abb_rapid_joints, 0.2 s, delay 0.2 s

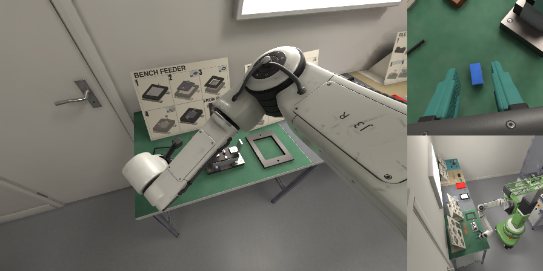R joints 12 88 -129 111 55 -88 -24, 813 142 52, 41 -43 -80, -72 -70 0, 42. Torso joints 514. Base. Head -22 50. Camera 513 167 570, 59 -23 -77, -37 -93 0
MoveAbsJ [12.3,87.6,-129.1,110.5,54.7,-88.2,-23.6], vmax, fine, tool0;
g_MoveTo 41.9;
Set_torso [513.9];
Set_base [0.0,0.0,0.0];
Set_head [-21.6,50.5];

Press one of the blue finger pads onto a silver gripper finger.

MoveAbsJ [12.2,85.0,-131.3,106.3,52.6,-85.7,-24.0], vmax, fine, tool0;
Set_torso [512.8];
Set_head [-21.7,50.4];
